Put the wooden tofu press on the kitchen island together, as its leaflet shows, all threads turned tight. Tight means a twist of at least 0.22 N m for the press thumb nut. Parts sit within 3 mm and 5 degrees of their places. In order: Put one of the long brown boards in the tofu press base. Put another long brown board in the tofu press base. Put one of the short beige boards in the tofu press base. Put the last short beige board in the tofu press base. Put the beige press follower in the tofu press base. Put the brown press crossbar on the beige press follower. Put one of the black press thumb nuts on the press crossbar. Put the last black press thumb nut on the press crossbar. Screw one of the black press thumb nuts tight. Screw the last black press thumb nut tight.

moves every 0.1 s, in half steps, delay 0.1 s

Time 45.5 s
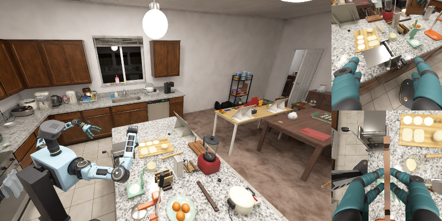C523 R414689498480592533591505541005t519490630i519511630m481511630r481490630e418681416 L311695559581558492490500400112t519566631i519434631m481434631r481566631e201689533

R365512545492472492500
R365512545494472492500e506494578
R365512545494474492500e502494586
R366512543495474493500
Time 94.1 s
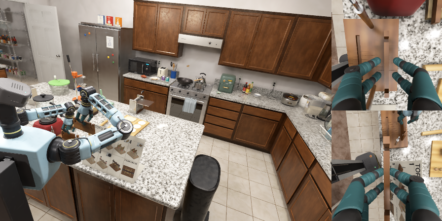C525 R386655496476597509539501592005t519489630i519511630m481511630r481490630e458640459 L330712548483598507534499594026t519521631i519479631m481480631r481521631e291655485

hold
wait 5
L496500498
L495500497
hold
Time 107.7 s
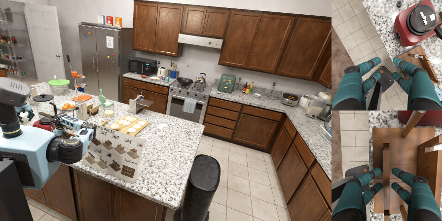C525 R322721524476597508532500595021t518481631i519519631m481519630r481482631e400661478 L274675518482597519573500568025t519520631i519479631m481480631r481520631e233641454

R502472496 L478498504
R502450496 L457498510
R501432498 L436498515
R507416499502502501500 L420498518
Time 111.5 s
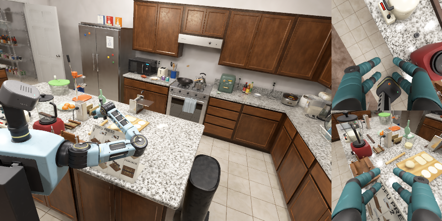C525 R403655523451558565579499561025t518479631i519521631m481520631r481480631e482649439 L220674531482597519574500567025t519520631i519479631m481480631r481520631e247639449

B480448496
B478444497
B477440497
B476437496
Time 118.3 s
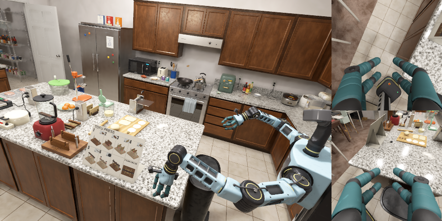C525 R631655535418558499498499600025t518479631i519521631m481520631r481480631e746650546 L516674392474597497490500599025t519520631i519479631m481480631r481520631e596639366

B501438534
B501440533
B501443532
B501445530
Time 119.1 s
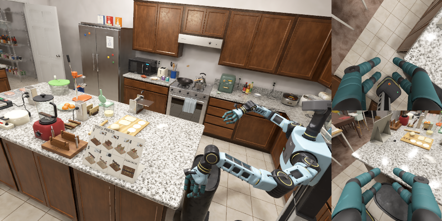C525 R639655557420558484479499598025t518479631i519521631m481520631r481480631e750650590 L553674396475597492471501596025t519520631i519479631m481480631r481520631e638639385

B500458523
B500461522
B500464520
B501467518
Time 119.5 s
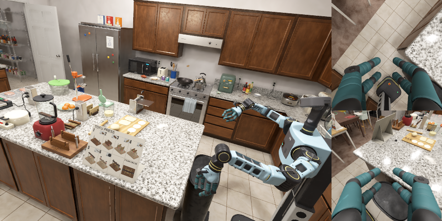C525 R641655566421558478473499596025t518479631i519521631m481520631r481480631e750650607 L567674399476597490465501594025t519520631i519479631m481480631r481520631e653639394

B500470516
B500473515
B500477513
B500480511
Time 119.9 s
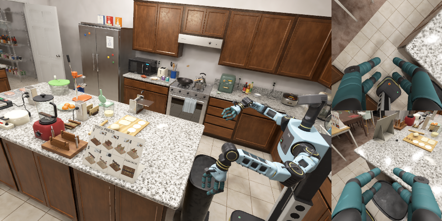C525 R642655572423558474468499595025t518479631i519521631m481520631r481480631e749650619 L576674402476597489460501592025t519520631i519479631m481480631r481520631e662639402

B500483509
B500487507
B500490505
B500493504
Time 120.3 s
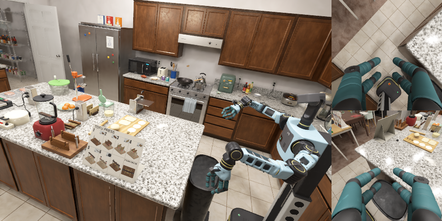C525 R643655575423558472466499594025t518479631i519521631m481520631r481480631e748650626 L581674403477597489458501591025t519520631i519479631m481480631r481520631e668639406

hold
B500498501
B500496502
B500493504
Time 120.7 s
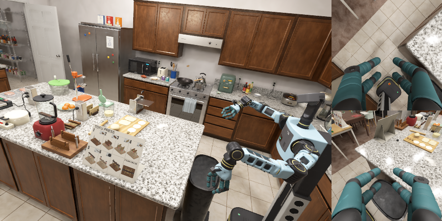C525 R643655576423558472465499594025t518479631i519521631m481520631r481480631e748650628 L582674403477597489457500590025t519520631i519479631m481480631r481520631e669639407

B500489507
B500485509
B500481510
B500477512
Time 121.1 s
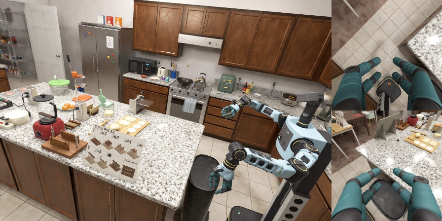C525 R643655578424558470463499593025t518479631i519521631m481520631r481480631e747650632 L586674404477597488455500589025t519520631i519479631m481480631r481520631e672639409

B500474515
B500471517
B500468518
B500464520
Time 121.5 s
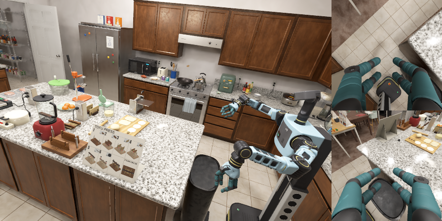C525 R643655584426558467459499591025t518479631i519521631m481520631r481480631e745650641 L594674408478597487451500587025t519520631i519479631m481480631r481520631e680639416

B500461522
B500458523
B501455525
B501453527
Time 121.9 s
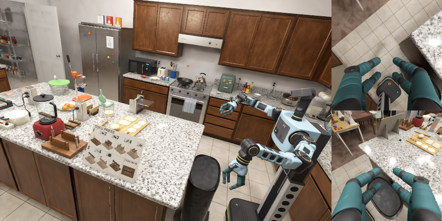C525 R644655592428558462453499588025t518479631i519521631m481520631r481480631e741650656 L606674413478597486446500584025t519520631i519479631m481480631r481520631e691639427

B501450528
B501447530
B501444531
B501442532
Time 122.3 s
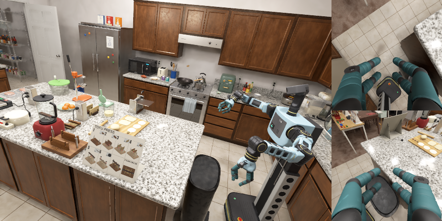C525 R643655603432558456445499584025t518479631i519521631m481520631r481480631e734650674 L621674421480597484438500579025t519520631i519479631m481480631r481520631e704639442

B501440534
B501438535
B501436536
B502434537
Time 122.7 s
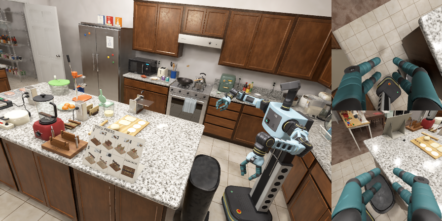C525 R641655616436558449437499578025t518479631i519521631m481520631r481480631e725650695 L638674432482597482431500572025t519520631i519479631m481480631r481520631e718639461

B502432538
B502431539
B502430540
B502429540
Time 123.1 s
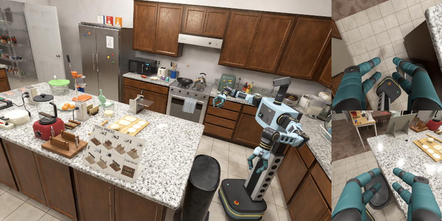C525 R637655629443558442428499570025t518479631i519521631m481520631r481480631e711650718 L655674447484597480423500564025t519520631i519479631m481480631r481520631e731639485

B501427541
B502427541
B502426541
B502426541
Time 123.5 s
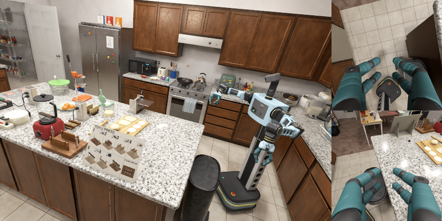C525 R631655643450558435420499560025t518479631i519521631m481520631r481480631e694650740 L672674465486597478416500554025t519520631i519479631m481480631r481520631e743639511

B502425542
B502425542
B502426542
B502426542
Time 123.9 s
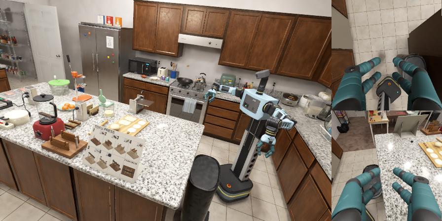C525 R623655657459558430413499550025t518479631i519521631m481520631r481480631e674650761 L686674485489597476409500542025t519520631i519479631m481480631r481520631e750639540

B502426542
B502427541
B502428541
B502429540
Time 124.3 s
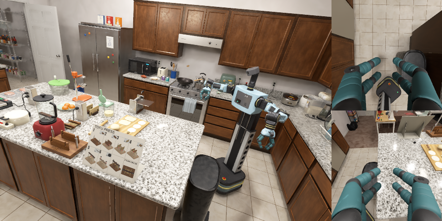C525 R614655669468558425408499539025t518479631i519521631m481520631r481480631e651650779 L698674507492597475405500531025t519520631i519479631m481480631r481520631e755639569

B502430539
B502431539
B501432538
B501434537
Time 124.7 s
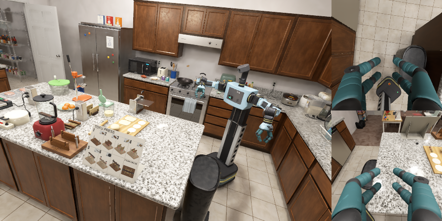C525 R604655680477558422404499527025t518479631i519521631m481520631r481480631e627650793 L707674528495597474402500519025t519520631i519479631m481480631r481520631e756639597

B501436536
B502438535
B501440534
B501442532
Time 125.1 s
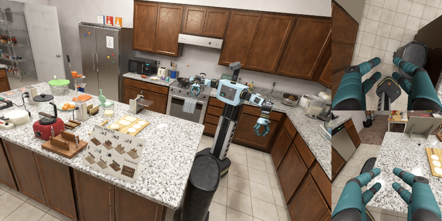C525 R594655688486558420401499517025t518479631i519521631m481520631r481480631e604650803 L712674549498597474400500508025t519520631i519479631m481480631r481520631e753639623

B501445531
B501447530
B501450528
B501453526
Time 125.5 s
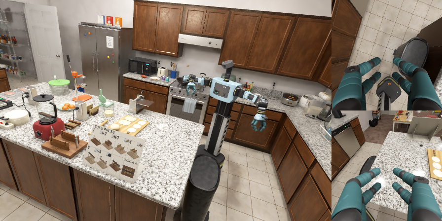C525 R584655695493558419400499508025t518479631i519521631m481520631r481480631e584650810 L715674567501597474400501499025t519520631i519479631m481480631r481520631e749639645

B500456525
B500458524
B500461522
B501464520
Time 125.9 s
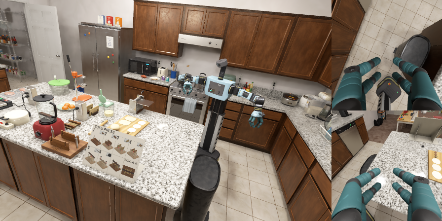C525 R576655699499558418400499500025t518479631i519521631m481520631r481480631e567650815 L716674581503597474400501492025t519520631i519479631m481480631r481520631e744639662

B500468518
B500471516
B500475514
B500478512
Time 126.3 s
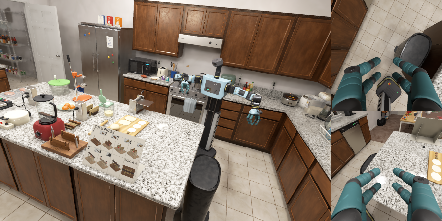C525 R570655702504558419400499495025t518479631i519521631m481520631r481480631e554650817 L716674592504597474401501487025t519520631i519479631m481480631r481520631e740639675

B500482510
B500485509
B500489507
B500492504
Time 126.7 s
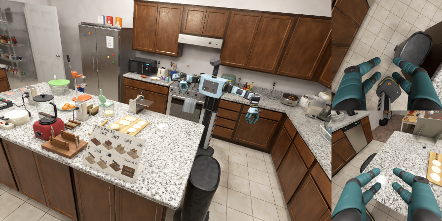C525 R567655703506558419400499492025t518479631i519521631m481520631r481480631e546650818 L716674597505597474401501484025t519520631i519479631m481480631r481520631e737639682

B500496502
B500498501
B499497502
B498493504
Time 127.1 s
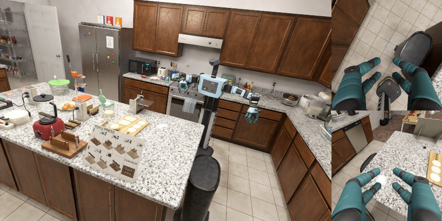C525 R566655704507558419400499491025t518479631i519521631m481520631r481480631e544650818 L716674598505597475401501483025t519520631i519479631m481480631r481520631e736639684

B496488507
B495484510
B494480512
B493476513
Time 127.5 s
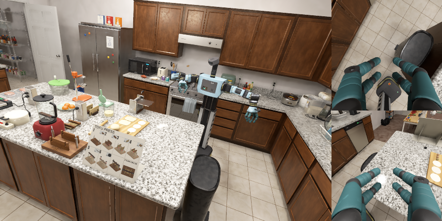C525 R565655706509558419401499488025t518479631i519521631m481520631r481480631e539649820 L718674606506597475402500480025t519520631i519479631m481480631r481520631e735639691

B491472516
B491468518
B490464520
B489461522
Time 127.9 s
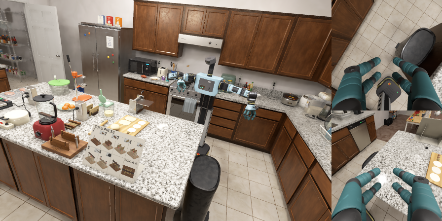C525 R562655711512558419401499484025t518479631i519521631m481520631r481480631e532650823 L719674617507597475403500476025t519520631i519479631m481480631r481520631e733639702

B487458525
B487454527
B486451528
B485448529
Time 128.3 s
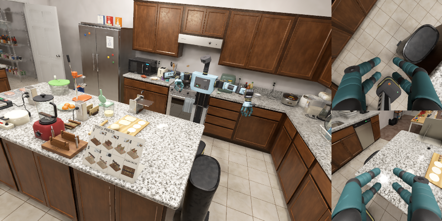C525 R555655719519558421403499475025t518479631i519521631m481520631r481480631e515649829 L720674639509597476405500467025t519520631i519479631m481480631r481520631e725639727

B484445531
B484443533
B484440535
B483438536
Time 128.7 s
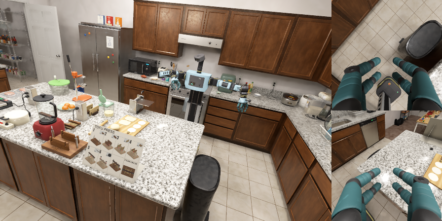C525 R548655727526558423405499467025t518479631i519521631m481520631r481480631e501650832 L719674661511597476409500460025t519520631i519479631m481480631r481520631e718639745

B482436537
B481434538
B481432539
B481430540
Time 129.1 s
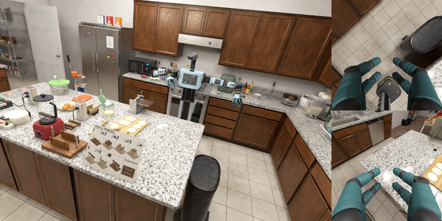C525 R538655735535558426410499457025t518479631i519521631m481520631r481480631e479650835 L715674690513597478414500449025t519520631i519479631m481480631r481520631e705639773

B481429540
B481428541
B480427542
B480427542
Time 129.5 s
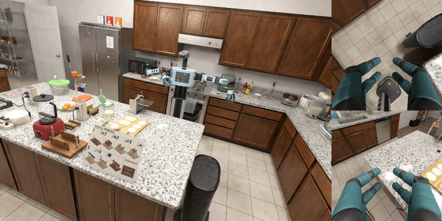C525 R523655744545558432417499445025t518479631i519521631m481520631r481480631e449650834 L705674724516597480422500438025t519520631i519479631m481480631r481520631e681639808

B480427542
B480427542
B480426542
B480427542
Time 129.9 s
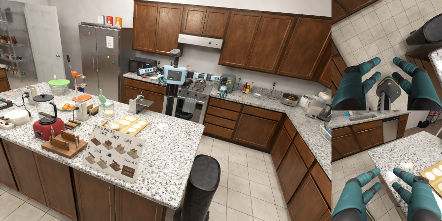C525 R511655751552558437423499436025t518479631i519521631m481520631r481480631e431650832 L694674750519597482429500430025t519520631i519479631m481480631r481520631e664639828

B480428541
B480429541
B481429540
B481431540
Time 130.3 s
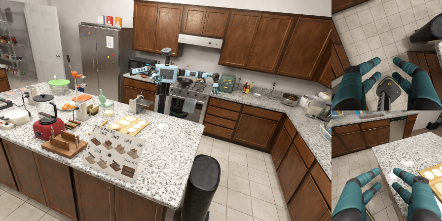C525 R497655755559558444432499427025t518479631i519521631m481520631r481480631e407650826 L678674778521597484438500421025t519520631i519479631m481480631r481520631e639639852

B482433539
B482434537
B482436536
B483439535
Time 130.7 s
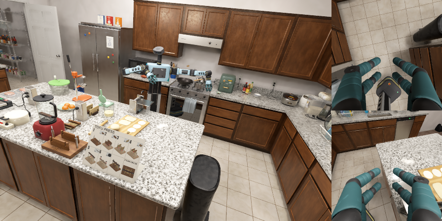C525 R483655758565558451441499419025t518479631i519521631m481520631r481480631e385650818 L661674802522597487448500415025t519520631i519479631m481480631r481520631e613639871

B484441534
B484443533
B485446531
B486449529
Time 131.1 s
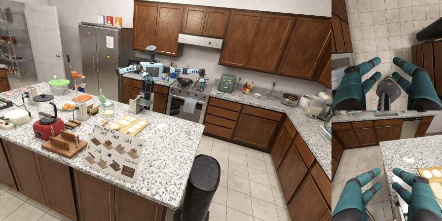C525 R471655760570558458449499414025t518479631i519521631m481520631r481480631e367650809 L643674821524597489457500410025t519520631i519479631m481480631r481520631e588639885

B486453527
B487456526
B488459524
B489462522
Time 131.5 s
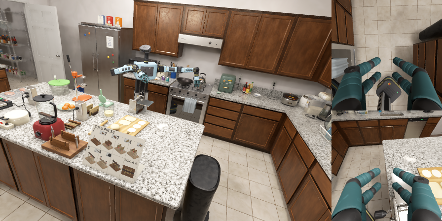C525 R460655760574558465457499410025t518479631i519521631m481520631r481480631e350650798 L626674836525597491465500406025t519520631i519479631m481480631r481520631e563639896

B490466519
B491470517
B492474515
B493478513
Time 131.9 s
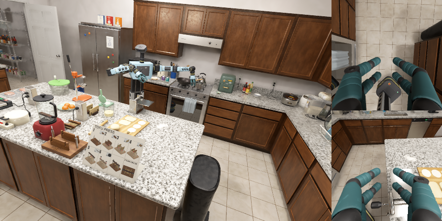C525 R454655759575558468462499408025t518479631i519521631m481520631r481480631e343650793 L616674844525597493470501405025t519520631i519479631m481480631r481520631e552639900

B494481511
B496485508
B497490506
B498494504
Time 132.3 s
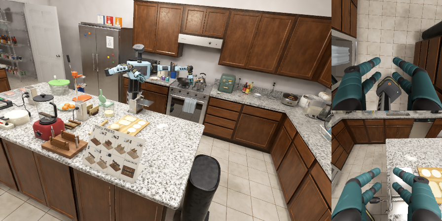C525 R450655759576558470464499407025t518479631i519521631m481520631r481480631e338650789 L610674848525597493472500404025t519520631i519479631m481480631r481520631e543639903

hold
hold
hold
hold
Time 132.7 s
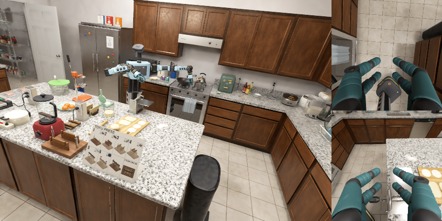C525 R450655759576558471465499406025t518479631i519521631m481520631r481480631e337650788 L609674849525597493473500404025t519520631i519479631m481480631r481520631e541639903

hold
hold
B502495501
B507483504
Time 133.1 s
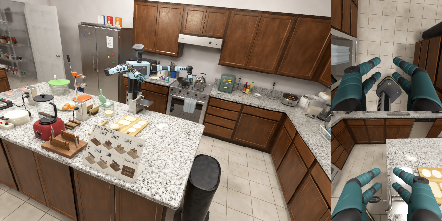C525 R450655759576558471465499406025t518479631i519521631m481520631r481480631e337650788 L609674849525597493473500404025t519520631i519479631m481480631r481520631e541639904

B512469507
B516459509
B518455510
B516459509
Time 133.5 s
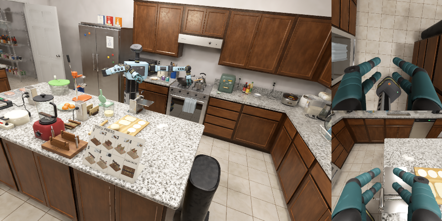C525 R444655748577558472467499406025t518479631i519521631m481520631r481480631e331650778 L601674842525597494475500403025t519520631i519479631m481480631r481520631e533639896

B512471507
B506487503
hold
hold
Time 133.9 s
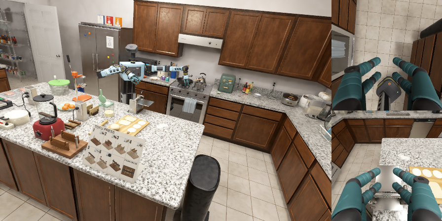C525 R437655738577558474468500405025t518479631i519521631m481520631r481480631e325649765 L593673834526596495477501403025t519520631i519479631m481480631r481520631e524639888

hold
hold
hold
hold
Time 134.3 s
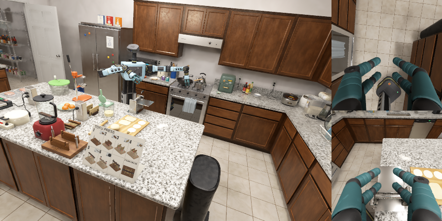C525 R439655741577558474468499405025t518479631i519521631m481520631r481480631e325650765 L595674837525597494477500403025t519520631i519479631m481480631r481520631e524639888

hold
hold
hold
hold
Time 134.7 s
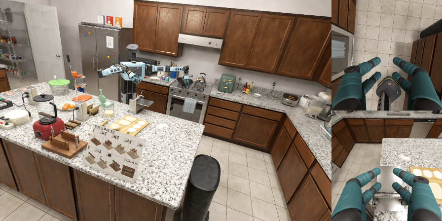C525 R439655740577558474468499405025t518479631i519521631m481520631r481480631e325650765 L595674836525597494477500403025t519520631i519479631m481480631r481520631e524639888

hold
hold
R482502496502506501500
R467502490505512503500
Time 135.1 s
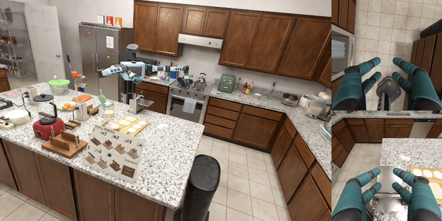C525 R439655740577558473468499405025t518479631i519521631m481520631r481480631e325649765 L595674836525597494477501403025t519520631i519479631m481480631r481520631e524639888

R450504484509520504500
R436506479513526506500
R422510472514532507500
R410512466516536508500
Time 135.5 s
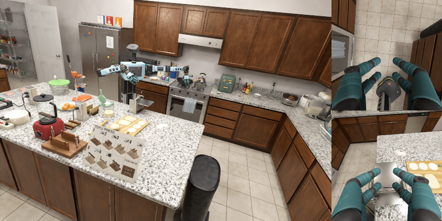C525 R431656737572561468458503409025t518479631i519521631m481520631r481480631e321649767 L595674836525597494477500403025t519520631i519479631m481480631r481520631e524639888

R401512462518540509500
R396512462520542510500
R394512461520544510500
R393512460520546510500
